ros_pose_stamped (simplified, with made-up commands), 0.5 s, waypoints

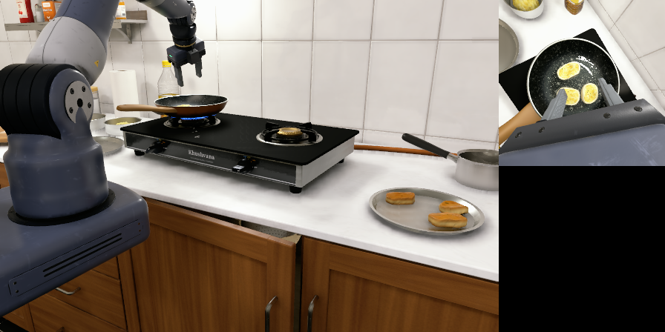R 685 303 1107, 40 32 -86, 91 -26 33, 63. Base. Camera -238 -602 1242, 76 56 -33, 58 -81 -1
pose: {position: {x: 0.6849, y: 0.3032, z: 1.1068}, orientation: {x: 0.748, y: 0.609, z: 0.264, w: 0.004}}
gripper: {position: 0.0626}
base: {forward: 0.0000, left: 0.0000, turn_left: 0.000}

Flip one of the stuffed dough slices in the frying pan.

pose: {position: {x: 0.6786, y: 0.3019, z: 1.0973}, orientation: {x: 0.410, y: 0.870, z: 0.199, w: 0.189}}
base: {forward: -0.0001, left: 0.0005, turn_left: 0.000}
